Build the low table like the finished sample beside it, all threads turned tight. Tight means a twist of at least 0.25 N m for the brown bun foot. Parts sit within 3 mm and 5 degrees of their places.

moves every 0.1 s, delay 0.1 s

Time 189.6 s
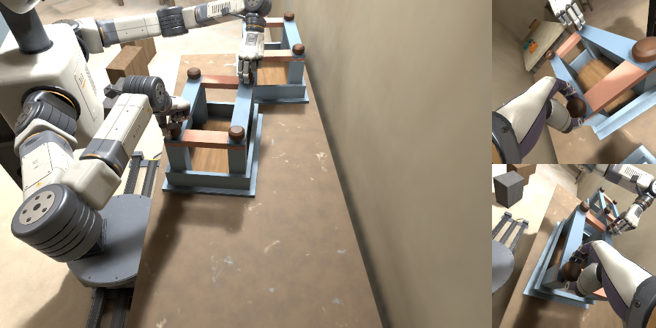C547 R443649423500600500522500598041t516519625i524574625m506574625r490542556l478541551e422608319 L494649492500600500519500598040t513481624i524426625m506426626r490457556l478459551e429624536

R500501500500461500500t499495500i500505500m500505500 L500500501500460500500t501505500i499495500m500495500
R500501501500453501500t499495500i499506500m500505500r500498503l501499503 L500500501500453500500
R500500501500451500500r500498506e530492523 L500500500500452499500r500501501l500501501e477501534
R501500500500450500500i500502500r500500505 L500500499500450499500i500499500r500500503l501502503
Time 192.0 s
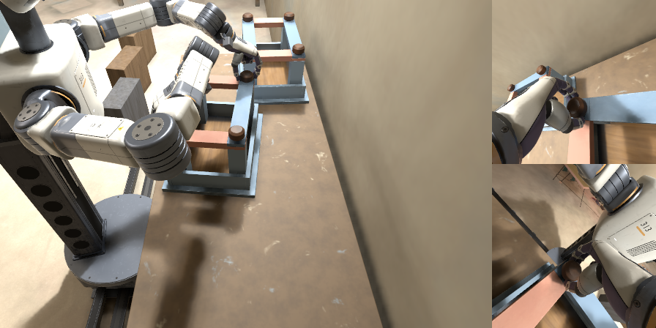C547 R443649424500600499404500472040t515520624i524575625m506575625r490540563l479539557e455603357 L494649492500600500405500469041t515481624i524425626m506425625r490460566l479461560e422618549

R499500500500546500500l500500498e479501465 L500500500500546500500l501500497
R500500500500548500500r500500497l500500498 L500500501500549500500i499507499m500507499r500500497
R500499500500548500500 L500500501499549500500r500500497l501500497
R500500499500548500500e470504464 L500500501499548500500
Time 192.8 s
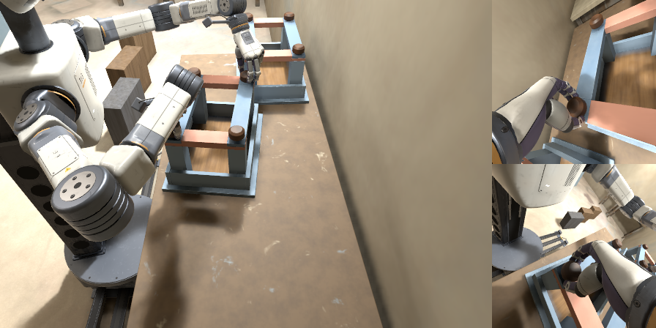C547 R443649423500600500455500589039t515520624i524574625m507574625r490541557l479541552e433607328 L494649492500600500452500588039t516480624i524425626m506426626r491460559l479461554e418626554

R499500500500548500500 L500500501500548500500t499492499i500505499m500505499
R499500500500546500500 L500500501500547500500
R499500500500532500500r500501499 L500500500500533500500r500499499l500499499
R500499501500515500500 L500500500500515500500r500498499
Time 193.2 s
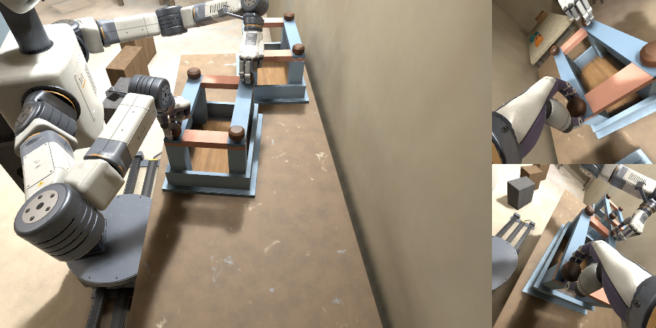C547 R443649423500600500521500598039t515520624i524574625m506573625r490542557l478542551e423608320 L494649492500600500518500598039t515480624i524426626m506426626r490459557l479460552e428624540

hold
hold
R500500500500494500500t502511498i499496499m500496499r500501500 L500500501500494500500t500492499i499503500m500504499l500499500
R500500500500486500500t501505500i500498500m500498500 L500500501500486500500t500497500i500502500m500502500e492502517
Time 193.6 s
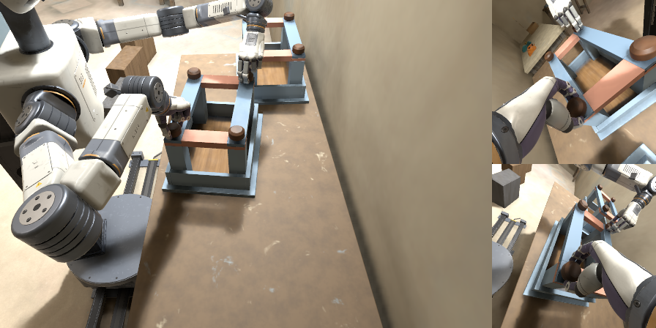C547 R443649423500600500526500596039t515519624i524574625m506573625r490542556l478542551e422608319 L494649492500600500524500597039t515480624i524426626m506426626r490458556l478459551e430623535

R500500501499472500500t499499500i500501500m500501500r500499500 L500500501500472500500t500501500i500499500m500499500l500501500
R499500501499460500500t499497500i500502500m500503500r500499500e517494512 L500500501500459500500t501503500i500498500m500498500l500501500
R500500500500453501500t499495500i500504500m500505500 L500501501500452500500t501505500i500495500m500495500
R501500500500451500500t499494500i500505500m500506500r500499502l500499502 L499500501500451500500t501506500i499494500m500494500r500501502l501501502
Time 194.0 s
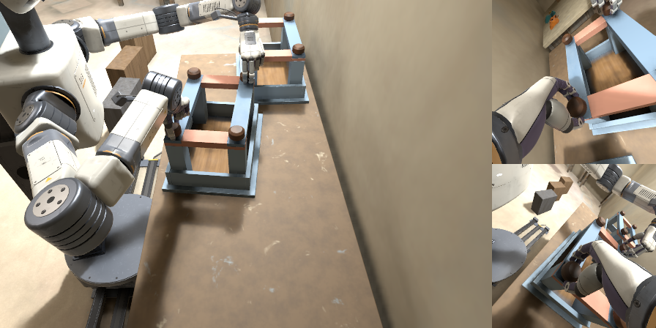C547 R443649423500600499481501598043t515517624i524576625m506576626r490542556l478542551e426607322 L494649492500600501477499597043t515482625i524424626m506424626r490458556l478459551e424625546

R501500500500450500500t500496500r500499506l501497503e533493528 L499500499500451499500t500504500r500500504l501501505
R500500500500449500500l501498505 L500500499500450499500i499498500m500499500r500501504
R500500501500450500500l500499503 L500500500499450500500r500503504
R500501501500451500500r500500502l500500502e531495538 L500500500499450500500r500502505l500500502
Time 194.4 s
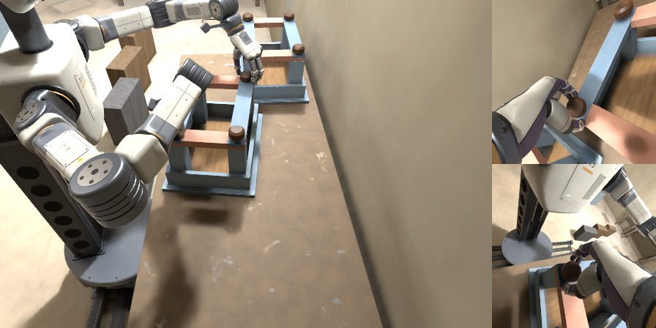C547 R443649423500600500420500560053t515513624i524580625m506581626r490541562l479539555e439605333 L494649492500600501418499558053t515487625i523419626m506419626r490458560l479460556e415624557

R501501500500450500500r500500502l500500502 L500500499500450500500i500501500r500501505l500500502
R501500500500450500500t500501500r500500502e525494539 L500499498500450500500
R500500500500451500500r500500502 L500499499500450500500l500500502
R500500500500453500500r500500502l501500502e517496535 L500500499500452500500e520488472
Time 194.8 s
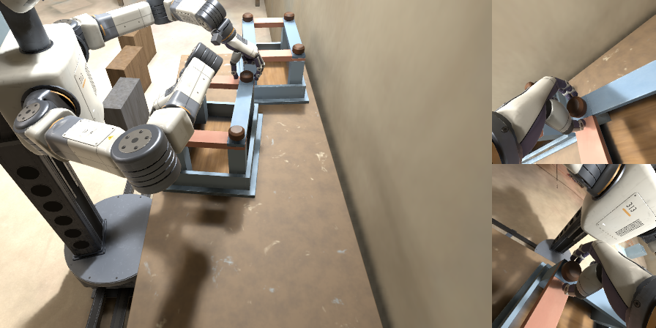C547 R443649424500600500400500490052t515513624i524580625m506581626r490541564l478539557e451603349 L494649492500600500401499488052t515487625i523420626m506420626r490460566l478460558e418619555

R500501500500469500500 L500500499500468500500
hold
R500500500l500500501 L500499500501498500500
hold
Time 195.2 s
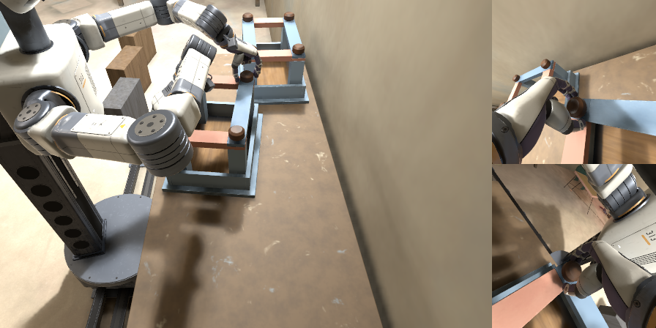C547 R443649424500600500411500455052t515513624i524580625m506581626r490541566l479539559e456602359 L494649491500600500412500453052t515487625i523420626m506420626r490460566l478461559e423616547

Rt500505500i500495500m500495500 Lt500495500i500505500m500506500
Rt500501500i500497500m500497500 Lt500488500i500512500m500512500
Rt500506500i500497500m500497500r500500499l500500499 Lt500492500i500508500m500508500
R500499500500502500500t500508500i500495500m500495500r500499500l500500501 L500500500500502500500t500496499i500502499m500502499l501500500
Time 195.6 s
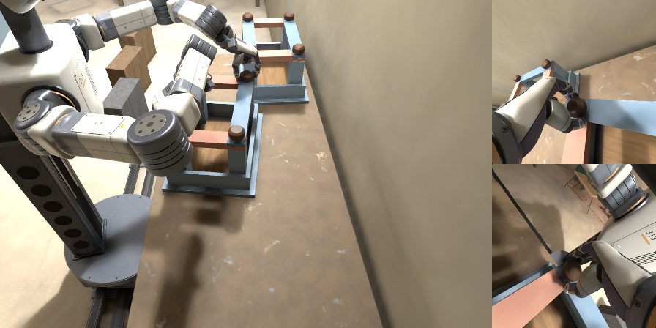C547 R443649424500600500410500456046t515516624i524577625m506577626r490541566l479539559e456602359 L494649492500600500412500453040t515481625i524425626m506426626r490460566l478461559e423616547

R500499500500504500500t500506500l500500501 L500500500500504500500t501493499i499503499m500502498r500500497l501500498
R500500500500509500500t500499500i500495500m500494500l500500501 L500500500499509500500t501489498i499504499m500504498
R500500500500516500500t500502499i500499499m500498499 L500500500499517500500r500500497l501500497
R500500500500529500500t501508498i499497499m500497498r500501499l500500498e490501480 L500500500500529500500t500488498i500507499m500507499r500500497
